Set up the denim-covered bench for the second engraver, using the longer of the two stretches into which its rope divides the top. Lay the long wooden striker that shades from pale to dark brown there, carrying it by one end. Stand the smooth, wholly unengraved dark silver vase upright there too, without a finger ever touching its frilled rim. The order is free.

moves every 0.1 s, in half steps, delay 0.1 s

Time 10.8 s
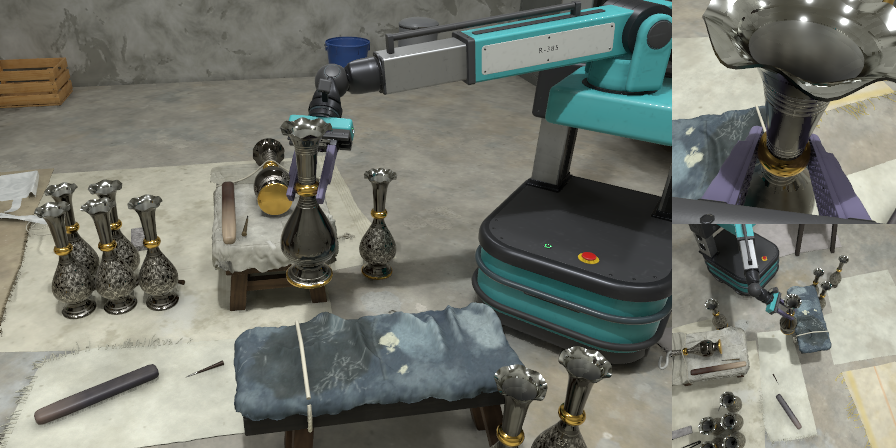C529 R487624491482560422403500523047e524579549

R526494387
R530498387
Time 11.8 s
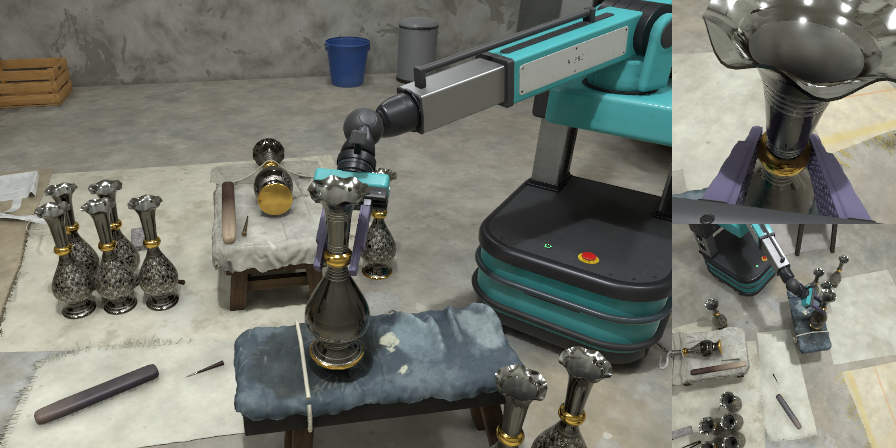C529 R501636445482559422403500522047e536590512

R502516500
hold
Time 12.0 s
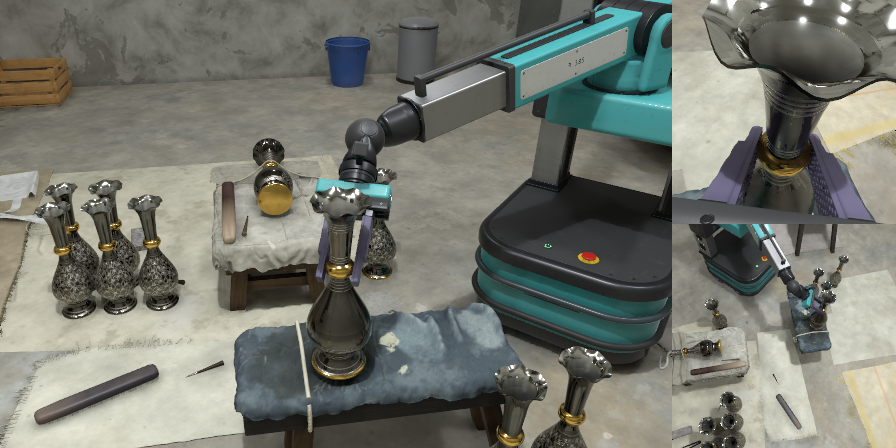C529 R501639445482560422403500522047e536592511

hold
hold
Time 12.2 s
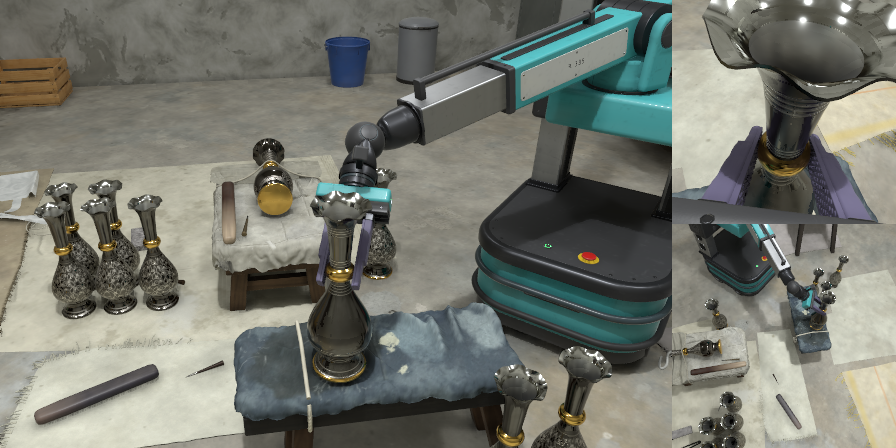C529 R501639445482560422403500522047e536592511

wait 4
R500498500
R500502500
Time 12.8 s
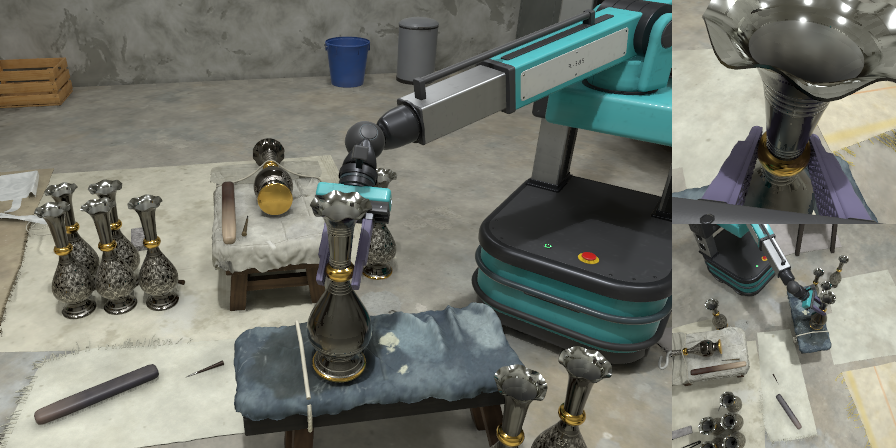C529 R501639445482560422403500522047e536592511

R502508502
R502510502
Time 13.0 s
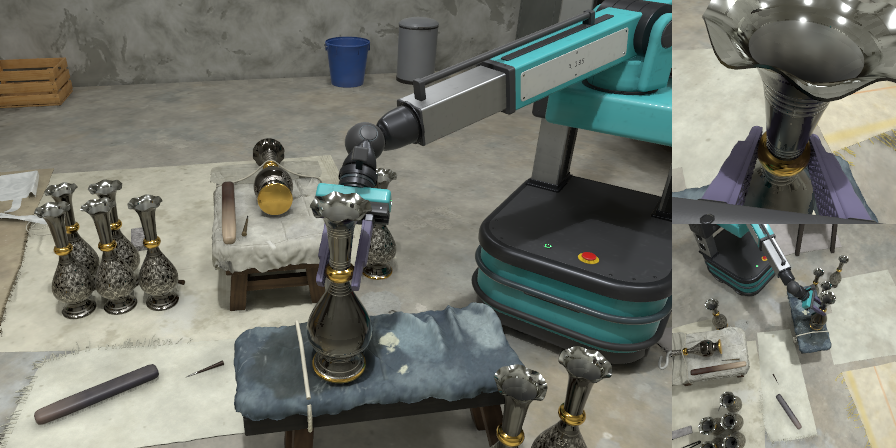C529 R502640445482560422403500522047e536593511

R500508502
R500508500
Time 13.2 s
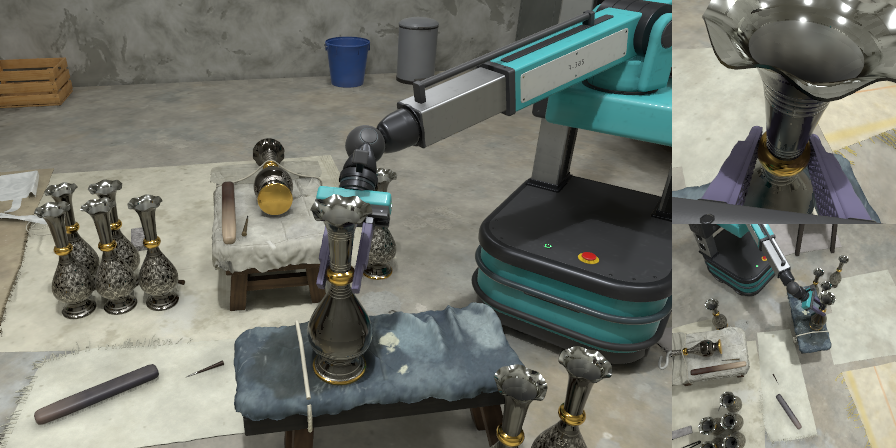C529 R501641445482560422403500522047e535594511

R500512500
R500498500
